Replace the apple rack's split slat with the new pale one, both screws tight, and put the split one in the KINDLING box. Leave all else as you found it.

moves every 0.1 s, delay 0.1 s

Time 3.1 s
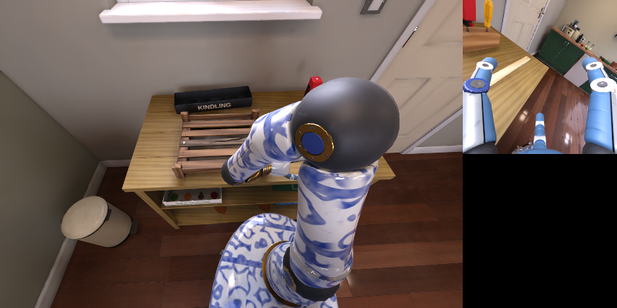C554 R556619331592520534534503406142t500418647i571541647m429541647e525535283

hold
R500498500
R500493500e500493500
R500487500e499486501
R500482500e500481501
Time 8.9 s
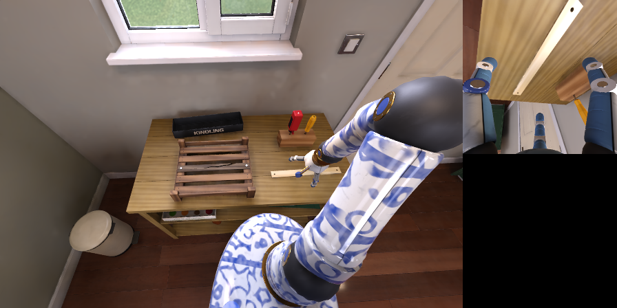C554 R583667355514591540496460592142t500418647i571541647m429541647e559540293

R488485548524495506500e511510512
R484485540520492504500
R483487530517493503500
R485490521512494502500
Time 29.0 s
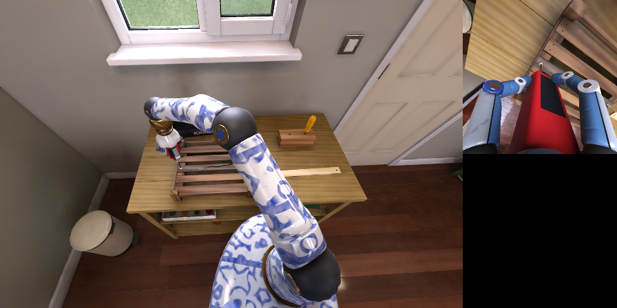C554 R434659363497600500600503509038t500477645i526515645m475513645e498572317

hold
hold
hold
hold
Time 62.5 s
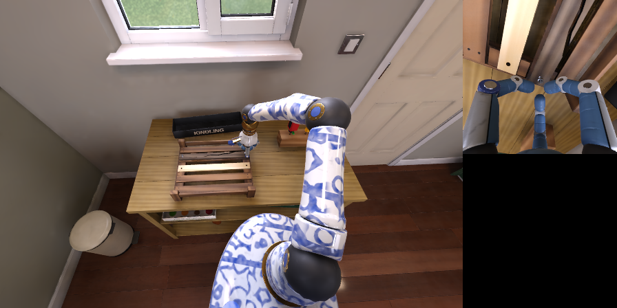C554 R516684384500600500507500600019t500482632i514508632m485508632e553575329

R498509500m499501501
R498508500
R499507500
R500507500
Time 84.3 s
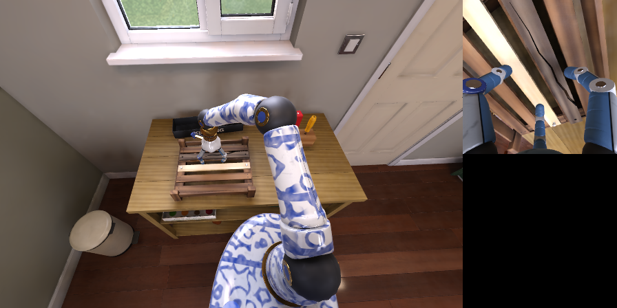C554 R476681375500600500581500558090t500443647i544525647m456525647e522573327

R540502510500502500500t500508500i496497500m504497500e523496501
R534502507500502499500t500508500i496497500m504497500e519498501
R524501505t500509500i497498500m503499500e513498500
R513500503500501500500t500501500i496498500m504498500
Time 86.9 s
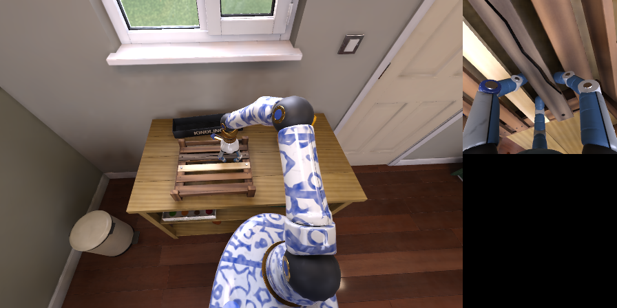C554 R494690379500600500584500555047t500469647i529517648m473515647e533575330

Rt500506497i490494495m508497496
hold
Rt500509498i488493496m509496497
Rt500508498m508497498
Ri487493496
hold
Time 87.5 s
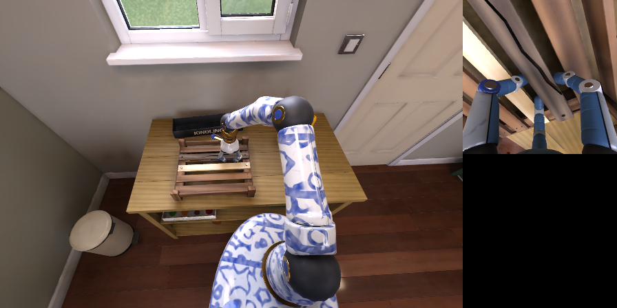C554 R494690379500600500584500555043t500472646i528517646m476512645e533575330

Ri488492496m507499498
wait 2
R500495500
R500489500m507500498
R500483501
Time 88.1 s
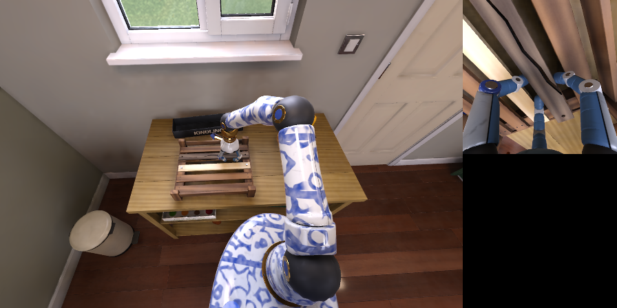C555 R494688379500600500584500555042t500472645i529516646m476512645e533574329

R500478502
R499470507501500500500m508501498
R498466514503499500500
R495472527507498500500
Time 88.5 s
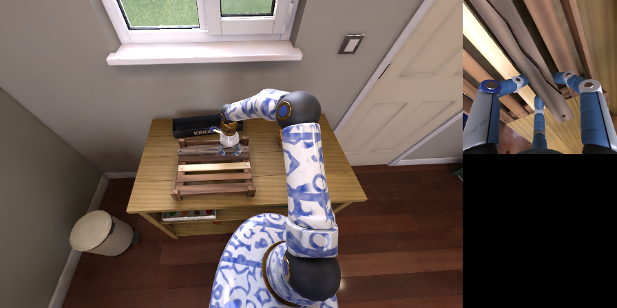C554 R494675382500600503583499555042t500472645i529516646m476513645e534568326

R493482539511497501500e497504502
R492487544513496501500e496509505
R492489545514496501500
R491492546515496501500
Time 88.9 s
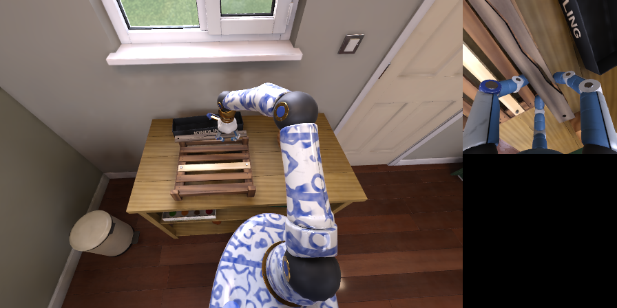C554 R490668401498598520581489558042t500472645i529516646m476513645e532571328

R492496546515496501500
R492502546516496501500m507501499
R492507545517496501500
R491510545517495501500
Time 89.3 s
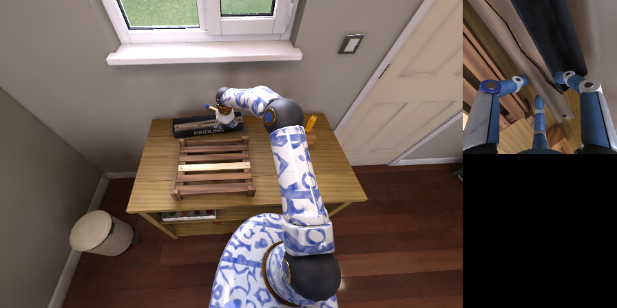C554 R487668420495592539578479559043t500473645i529516646m476513645e528577330

R492512544517495501500i487493496m507497498
R493512540516496501500
R493510534514497501500
R495507524510497501500
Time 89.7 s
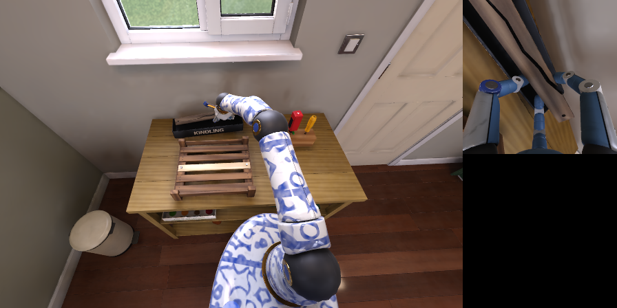C555 R483673441491579560574465557042t500473645i529516646m476512645e521592335

R497505515507498501500
R499503507
R499501502
hold
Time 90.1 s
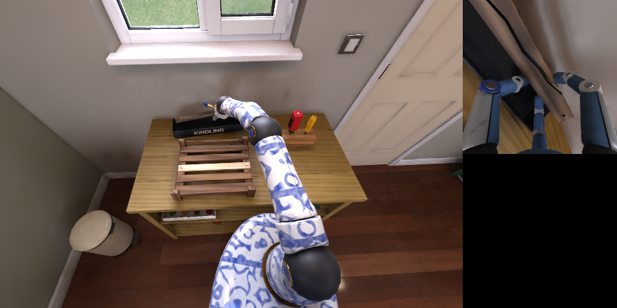C555 R482674445489576564573462556042t500473645i529516646m476512645e520596336

hold
R499506501500500498500
R498512502500500496500
R497520503500500495500i488492496m508500498
R497525503501500494500
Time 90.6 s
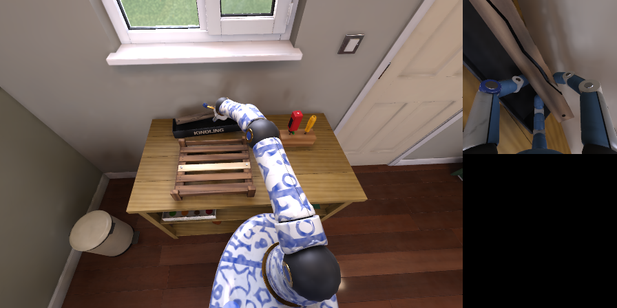C555 R482677445492576564572460556042t500473645i529516646m476512645e518600336

R499523503501500495500
R499517502501500497500
R500513502i487493496m506498498
R500510502
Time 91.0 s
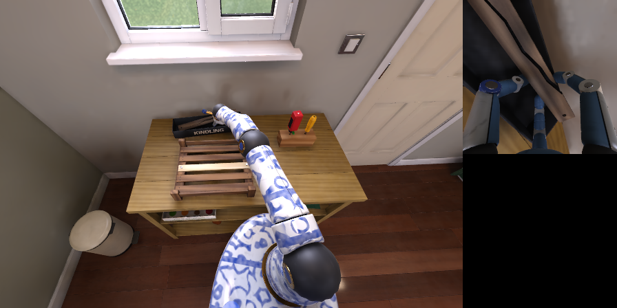C555 R481687447497576565569455556042t500473645i529516647m477512645e514611336

R500506501
R500502500
hold
hold
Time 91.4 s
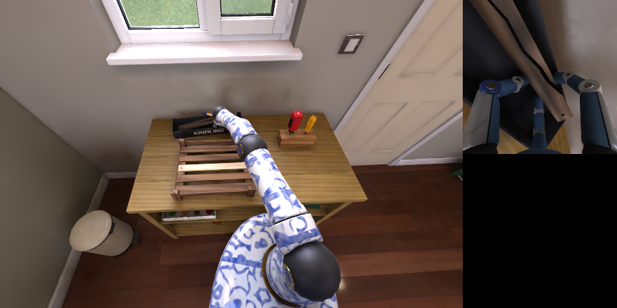C554 R481689447497576565569454556042t500473645i529516647m476511645e513616335

R500500500500499499500t500504499i491494497m506500498
Rt500501499i497498499m502500499
R500500500500499500500t500499500i501500500m500501500
R500499500t500498500i501501500m499501500
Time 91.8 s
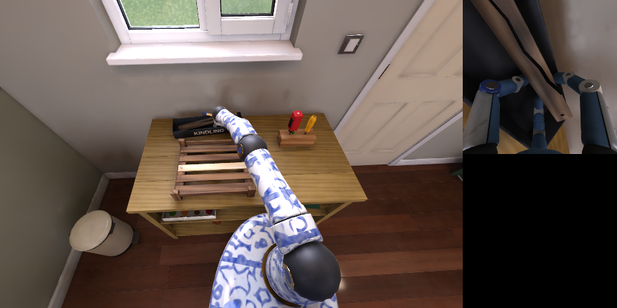C554 R481689447497576565568454557043t500472645i529517646m475511645e513616335

R500493499500500500500t500498500i502501500m499501500
R500487497t500498500i503502500m498502500
R500481494500500501500t500497500i503502500m498502500e506471501
R501478491500500503500i502501500e510464501
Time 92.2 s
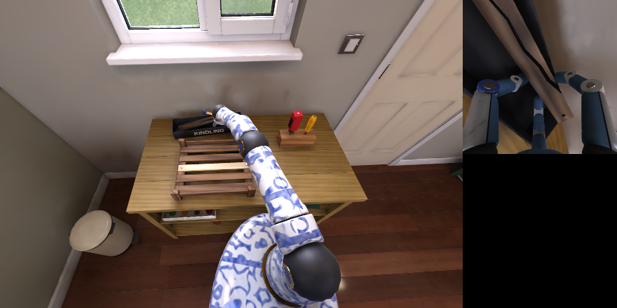C555 R481686446497576565569454557048t500470646i531518646m473512645e514611336

R503473485499500506500t500498500i501500500m498502500
R505468478497500509500t500498501i498499500m497503501
R505466475497500511500t500498501m497503501
R504468477497500511500t500498501m498503501
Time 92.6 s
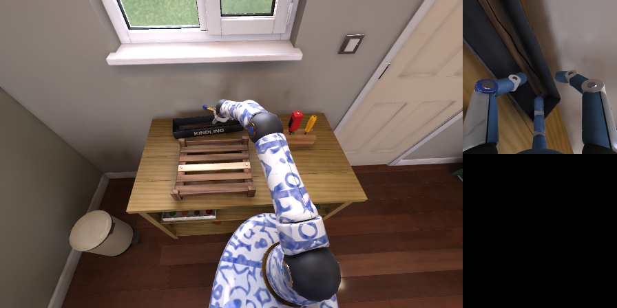C554 R483671437487576564574465557053t500466646i532518646m470515646e522585333

R503476482497500508500t500498500
R502485489498500505500
R501493495499500503500t500499500
hold
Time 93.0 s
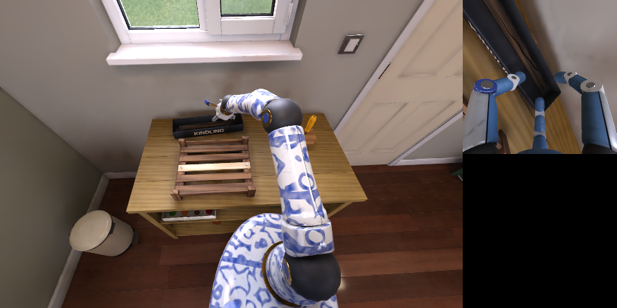C554 R484664432480576562577473558055t500464646i531518646m470517646e528576330

hold
hold
R503499497499498499500t500494500i505503500m494504500
R508499494499495498500t500489500i510506500m490506500
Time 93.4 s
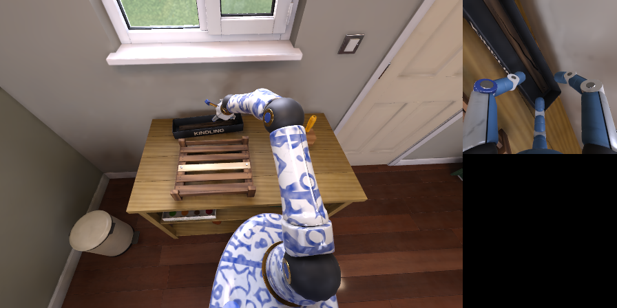C555 R484664431480577561576473559057t500463647i531518646m469518646e529576330

R513499489498492496500t500484500i514508500m486509500
R517499485497489494500m489507500
R523498480496485492500i507504500m493504500
R530498476495482490500
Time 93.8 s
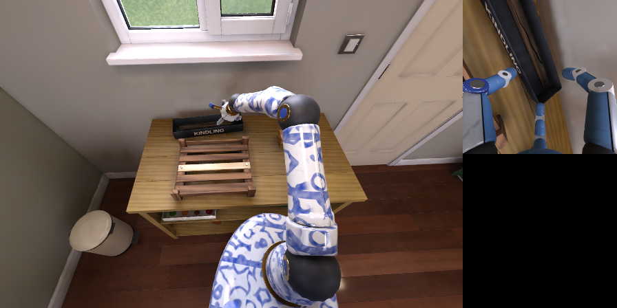C555 R492664424478581554562469572087t500448647i544526646m455526646e540572329

R535497471494478489500
R539497467493475487500e552498490
R542497464492473486500
R543498463492472485500
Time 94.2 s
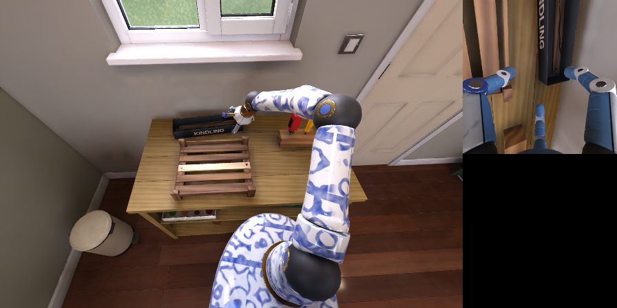C555 R508663410478590538525467591089t500447647i546526647m455526646e561570324

R542499464493473486500
R541499466494476487500
R545499470498480488500e528492480
R550500474502483491500
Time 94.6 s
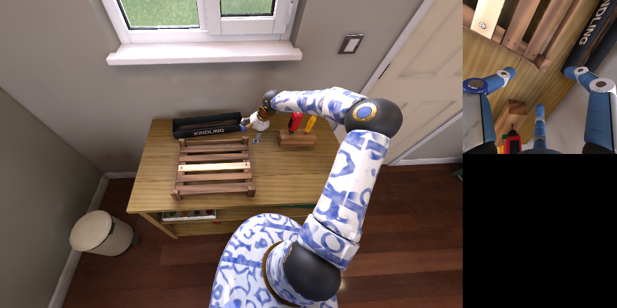C555 R528662394485595526484472595089t500447647i546526647m455526646e574566316

R555503479509489494500
R557505486515496497500
R558505492519501501500
R556507496522504504500
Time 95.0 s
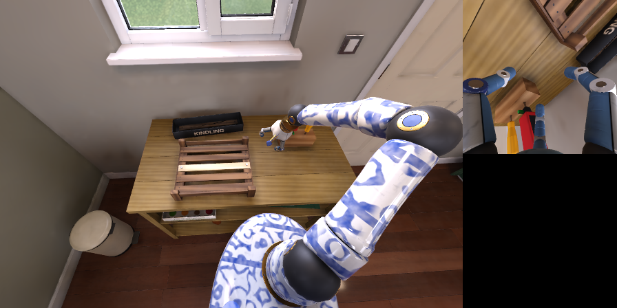C554 R553664389487589544475454585089t500447647i546526647m455526646e585559301

R546508496519504505500
R537505497516504505500e466484509
R535501500516505504500
R535500501515504503500
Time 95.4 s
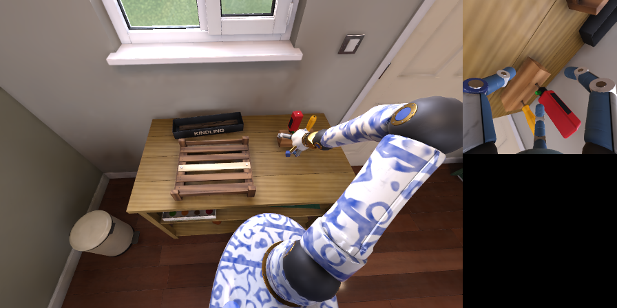C555 R572666388484572567484431570089t500447647i546526647m454526646e576553302

R529503500512503502500
R519502500508503501500
R510501500505502500500
R504501500
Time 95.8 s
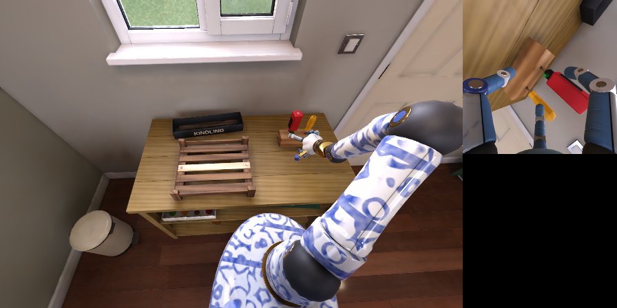C555 R581666389485562577488422561089t500447647i546526647m454526646e580557302

hold
R500500500
hold
R500500503499500500500t500505500i496497500m505497500
R498500509497501500500t500511500i491495500m509495500
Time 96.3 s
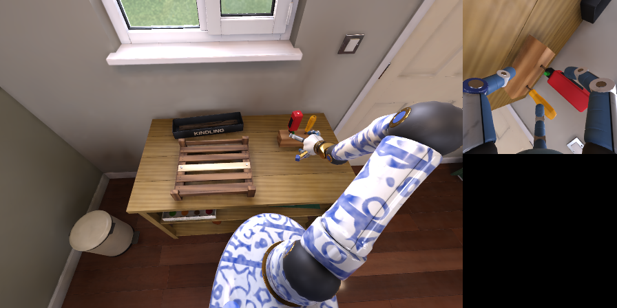C554 R581667389486562577488421561089t500447647i546526647m454526646e580557303

R496501516494501500500t500503500i496498500m504498500
R494501524492501499500t500501500
R494501525491500498500t500504500i497498500m503498500
R496501520492500498500t500503500
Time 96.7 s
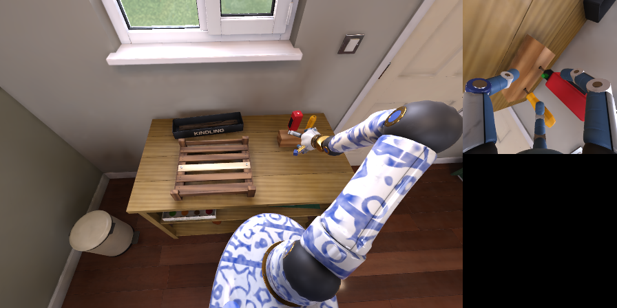C554 R579668397487569571488428568077t500453647i540523647m460523646e580559305

R494508513492500499500t500506499i492495499m508495499e532522495
R496503513494500499500t500502500i497499500m502499500e556539482
R503493518497501499500t500504500i497498500m503498500e547539484
R503492519497501499500t500500501i501501500m499501500e522529498
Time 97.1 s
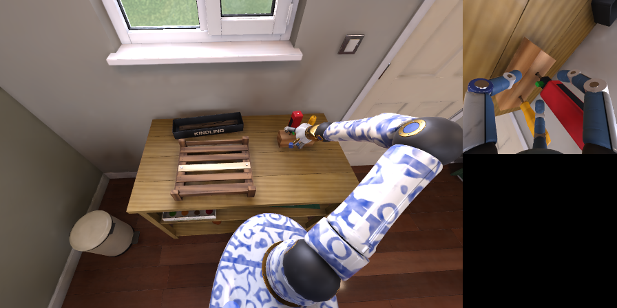C555 R578669404489577563487436576065t500459646i535520646m465520646e597573301

R496499516497500500500m499501500e506518507
R497501513499500500500t500499500i501501500e500511508
R499500507
hold
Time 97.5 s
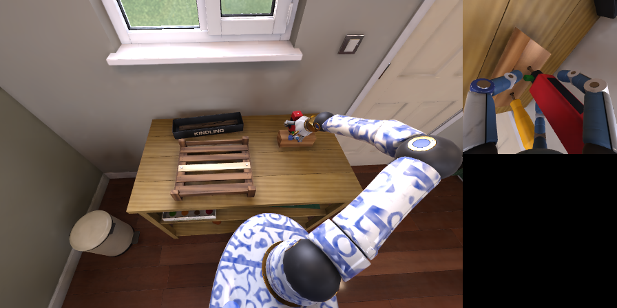C554 R577669410489579560487439578066t500459647i535521646m465521646e599579303

hold
hold
Rt500502500i499499500m501499500
Rt500505500i496498500m504498500
hold
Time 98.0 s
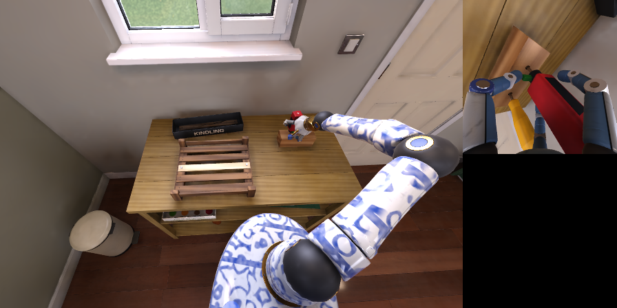C554 R577669410489579561487438578065t500459647i535521646m465520646e599579303

Rt500500499i496498500m504498500
Rt500498500i496497500m504498500
Ri496497500m504498500
Ri496498500m504498500
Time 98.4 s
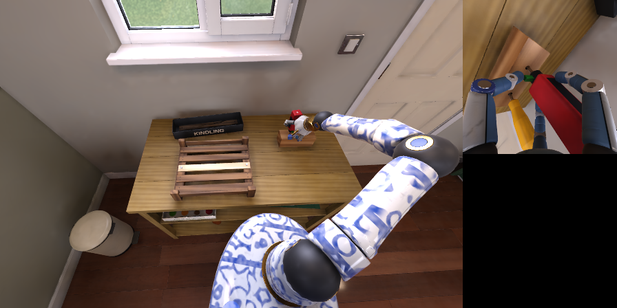C554 R577669410489579561487438578057t500461646i530518646m470518646e599579303

Ri496498500m504498500
Ri496498500m504498500
Rt500502500i499499500m501499500
Rt500508498i491495497m508495497
Rt500515496i483490493m517490493
Rt500520494i475486488m524486488
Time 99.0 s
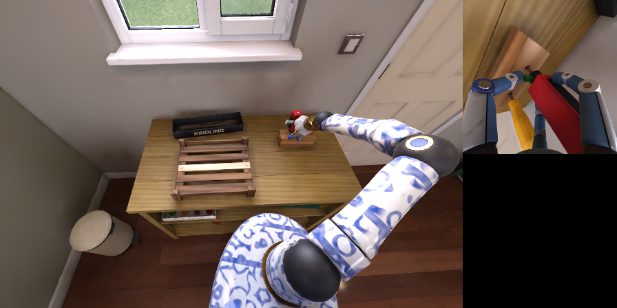C554 R577668410489579561487438578050t500463646i527515646m473515646e599579303

hold
Rt500509497i477491490m523490490
Rt500505498
Rm523491490
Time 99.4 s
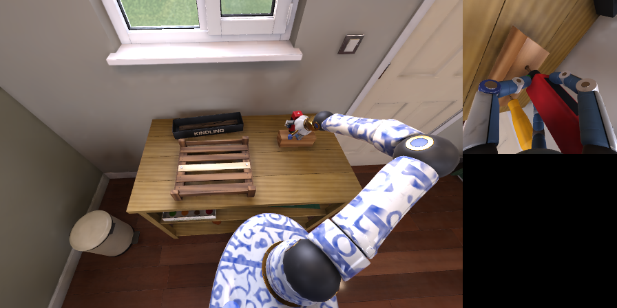C554 R577668410489579561487438577038t500476643i526511645m474511645e599578303

hold
hold
hold
R500500500
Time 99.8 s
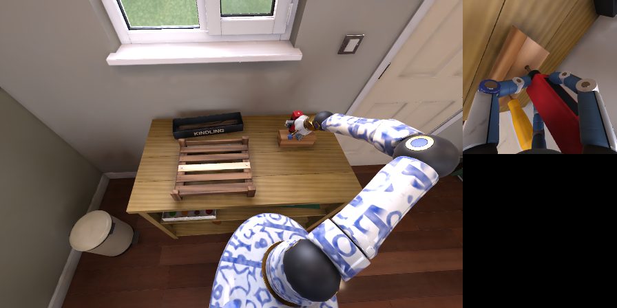C554 R577668410489579561487438577038t500475643i526511645m474511645e599579303

hold
Rm523492490
hold
R500500500
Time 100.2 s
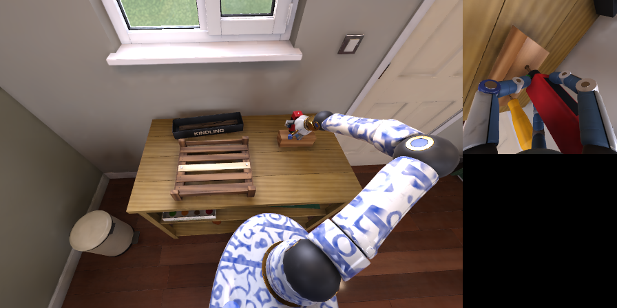C554 R577668410489579561487438578038t500475643i526510645m474511645e599579303

hold
hold
hold
R500500500500499500500t500505498i480492491m520492491
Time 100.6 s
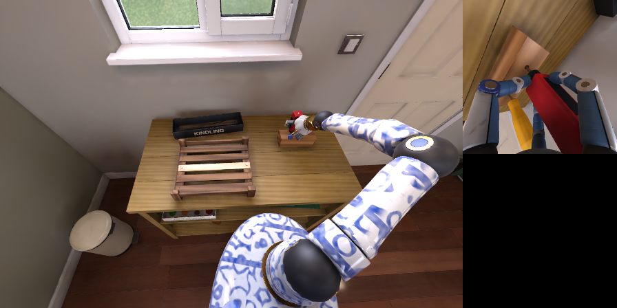C554 R577668410489579561487438578038t500475643i526510645m474511645e599579303

R500501499t500502499i490497497m510497497
Rt500499500i500500501m500500501
Ri501500500m499500500
Rt500498500i501501500m499500500
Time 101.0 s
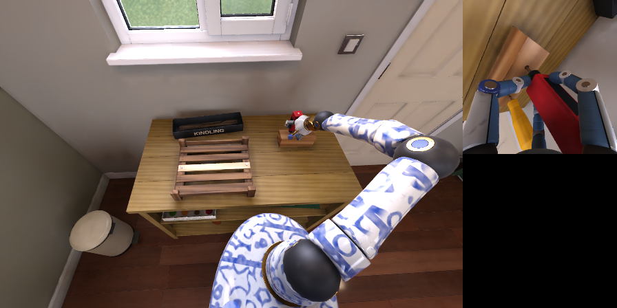C554 R577668410489579561486438577040t500475643i527511646m473512645e599579303

R501500501499501500500t500497500i501501499m499500499
R500499501497501499500t500496501i503502500m497501500
R500497502495501499500t500488502i510508500m491507500
R500495503491501498500t500488503i509509501m492508501
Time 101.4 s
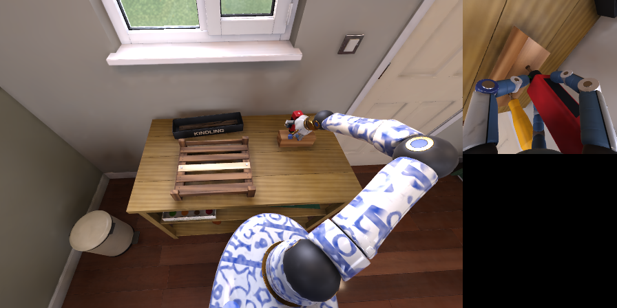C554 R577668410490580559486440579045t500472643i529512645m471513645e599579304

R500493503487500497500t500490502
R500492504482500497500t500495502i502504501
R499492505479500496500t500497500m499502500
R499497506478500496500t500498500
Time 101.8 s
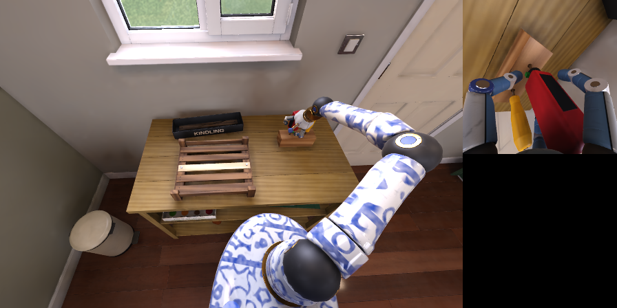C554 R577665411493592539485461591068t500459646i537521646m463520646e593583313

R499502506478500496500t500499500
R499505505480500496500
R499506503484501496500
R500504502490501497500
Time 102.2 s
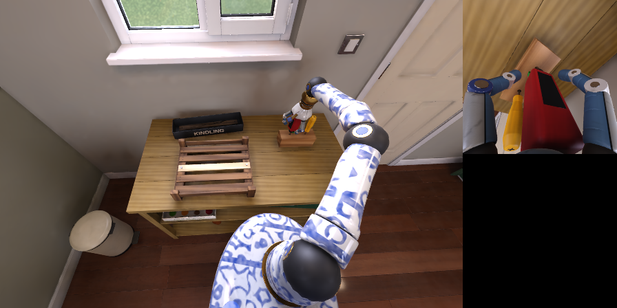C555 R577666412497599511483488598069t500457646i537521647m463521646e581592325

R500503501494500498500
R500501500496500499500
hold
hold
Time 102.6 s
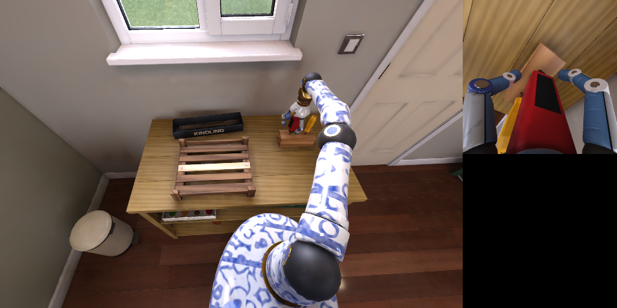C555 R577667413499600500483500599069t500457646i537521647m463521646e571600332

hold
Rt500505500i495498500m504498500
hold
R500500500t500505500i495498500m504498500
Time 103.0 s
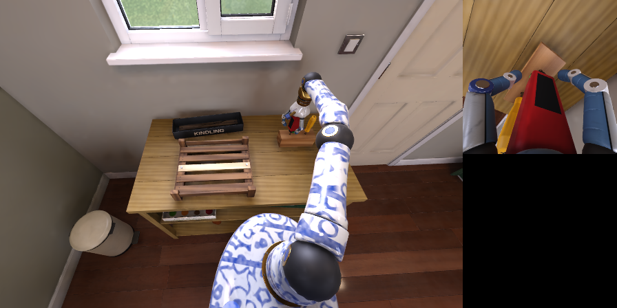C555 R577667413500600500483500599065t500460647i535520647m464521646e571600332

Rt500505500i496497500m504498500
Rt500505500i496497500m504498500
Rt500505500i496497500m504498500
Rt500505500i495497500m504498500
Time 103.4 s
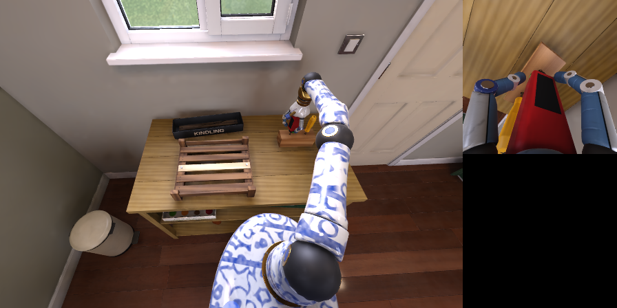C554 R577667413500600500483500599054t500466647i530517647m469518646e570600332

Rt500505500i499500500m504498500
Rt500505500m504498500
Rt500505500m504498500
Rt500499500m504497500
Rt500501500i498499499m500499500
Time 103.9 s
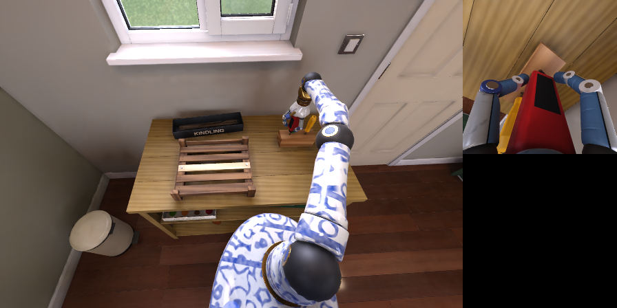C554 R577667413500600500483500599046t500471647i530518647m474515647e570600332

Rt500514495i482489493m515491494
Rt500527488i468481483m530483483
Rt500534481i459476473m539478472
hold
R500496500i460479473
